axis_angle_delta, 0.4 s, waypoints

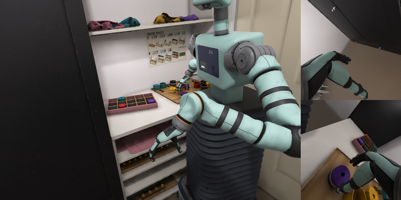R 28 -449 70, 0 -1 -100, 99 12 0, 70, tips 13 -2 105, 18 80 106, 3 81 105. L 416 310 163, 0 0 -100, -100 0 0, 81, tips 13 10 103, 18 -89 104, 3 -90 105. Base. Camera 554 799 590, -18 -90 -40, -97 24 -9

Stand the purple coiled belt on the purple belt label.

right position: 0.0 0.1 -2.0; rotation: 0.66 -0.18 0.73 0.7; gripper: 7.0; thumb: 0.1 0.0 0.0; index: 0.0 0.1 0.0; middle: 0.0 0.0 0.0
left position: 0.0 0.0 0.0; rotation: 0.85 0.53 0.00 0.1
base: 0.0 0.0 0.0
